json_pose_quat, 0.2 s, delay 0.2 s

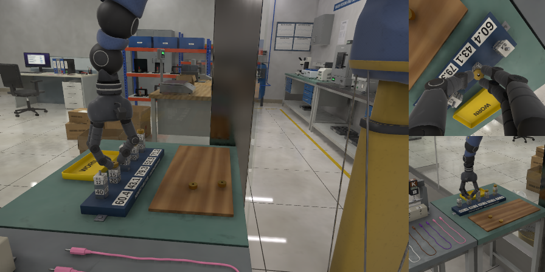R -34 -998 95, 0 -1 -100, 47 -88 1, 11, tips 0 -17 176, 15 17 178, -15 15 178. Base. Camera 629 -837 373, -94 12 -31, 12 99 3
{"arm": {"position": [-0.034, -0.998, 0.095], "rotation": [0.004, 0.970, 0.244, 0.001], "gripper": 0.011, "thumb": [0.000, -0.017, 0.176], "index": [0.015, 0.017, 0.178], "middle": [-0.015, 0.015, 0.178]}, "base": [0.000, 0.000, 0.000]}

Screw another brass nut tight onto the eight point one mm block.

{"arm": {"position": [-0.036, -0.997, 0.095], "rotation": [0.004, 0.969, 0.246, 0.000], "gripper": 0.018, "thumb": [0.000, -0.022, 0.176], "index": [0.015, 0.022, 0.178], "middle": [-0.015, 0.019, 0.179]}}
